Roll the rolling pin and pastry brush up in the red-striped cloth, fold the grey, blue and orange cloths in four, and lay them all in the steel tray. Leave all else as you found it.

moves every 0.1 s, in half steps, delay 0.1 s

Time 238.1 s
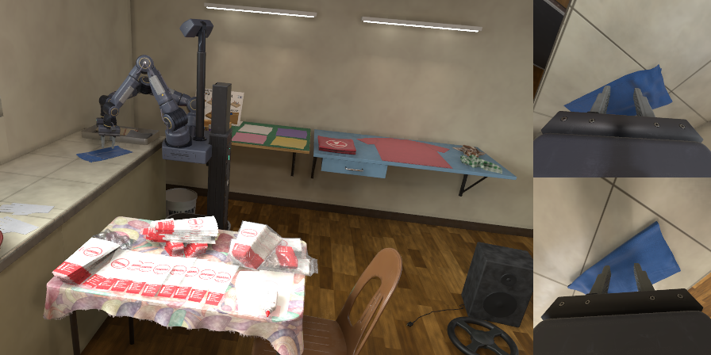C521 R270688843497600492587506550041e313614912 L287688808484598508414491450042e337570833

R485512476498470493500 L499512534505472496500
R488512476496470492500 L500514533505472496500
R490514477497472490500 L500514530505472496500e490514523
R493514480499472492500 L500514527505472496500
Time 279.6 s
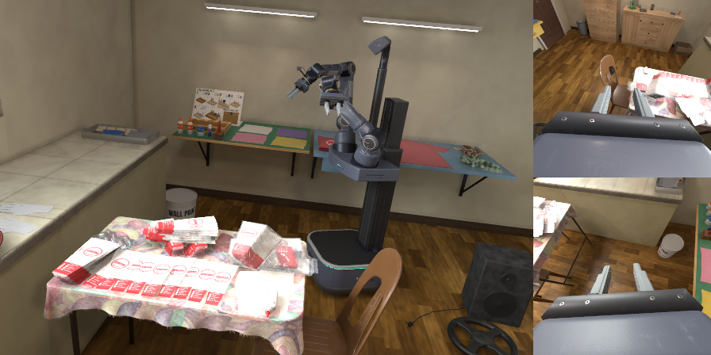C521 R542602857431571484478500597040e637560923 L585591702504547412400500496040e602589825

B506509506
B511516510
B516523513
B520529517
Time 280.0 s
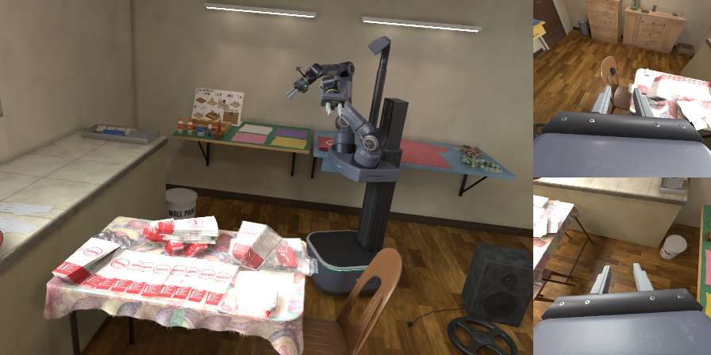C521 R538602844432571482474500597040e632561915 L586591690507547412400500492040e599589816

B523534520
B526540523
B529545526
B532549530
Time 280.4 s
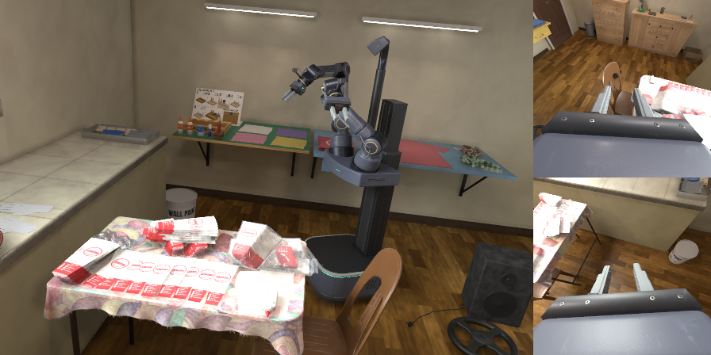C521 R532602819433571477468501595040e620560893 L590591668512547413401500486040e595589792

B535552532
B536555533
B538558534
B538558534
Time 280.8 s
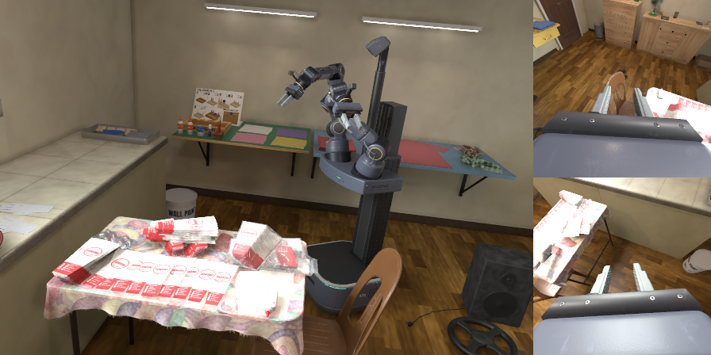C521 R526602778436571471459500591040e607560861 L599591634521547415403500476040e592589758

B538559535
B538558535
B538557534
B538558534
